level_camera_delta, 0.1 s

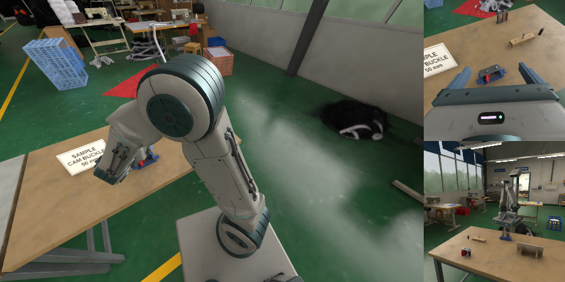R -328 487 383, -20 58 79, 97 -1 25, 110. Base. Camera 665, 0 75 66, 100 0 0

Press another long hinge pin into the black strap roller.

done
